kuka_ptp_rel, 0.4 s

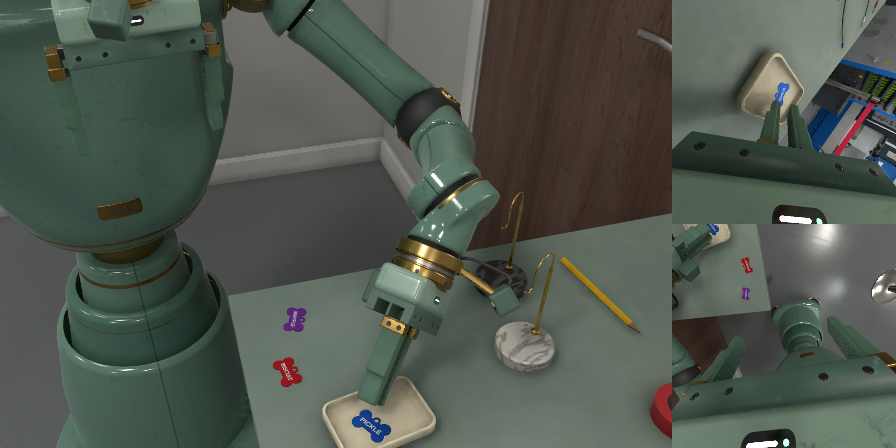R joints 128 6 -90 90 -99 114 -132, 410 40 268, 0 0 -100, 0 -100 0, 110. L joints 45 40 -31 97 93 -74 83, 591 189 32, 43 -60 -67, 39 -55 74, 12. Torso joints 272. Camera 978 -9 570, -74 30 -61, 38 92 0

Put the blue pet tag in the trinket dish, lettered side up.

R: PTP_REL {A1 -0.15, A2 0.01, A3 -0.05, A4 0.06, A5 -0.04, A6 -0.11, A7 0.08}
L: PTP_REL {A1 -0.49, A2 3.12, A3 2.45, A4 3.73, A5 3.10, A6 -2.69, A7 2.47}
L: GRIP(18.9)
SET_torso({t1 0.9})
